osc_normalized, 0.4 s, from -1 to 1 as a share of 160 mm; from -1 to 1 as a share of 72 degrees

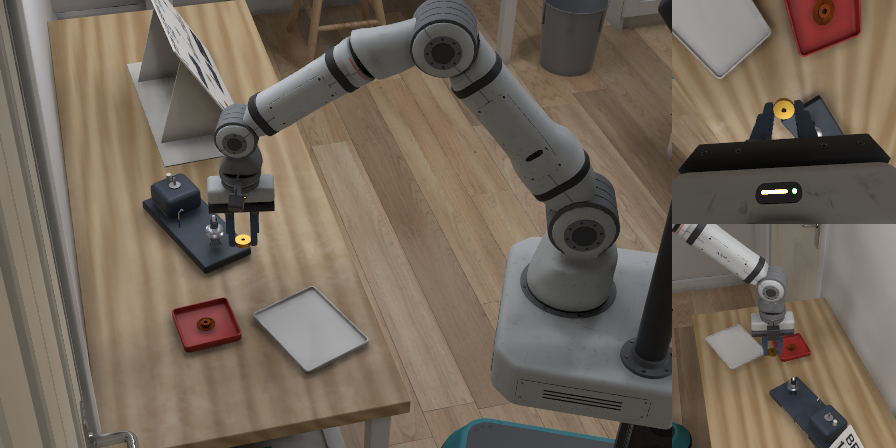R 625 67 105, 1 1 -100, 96 29 1, 27. Camera 166 1500 1356, 16 -76 -63, -98 -21 1

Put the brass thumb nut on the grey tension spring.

[0.280, -0.252, 0.082, -0.003, -0.002, 0.513, 0.69]
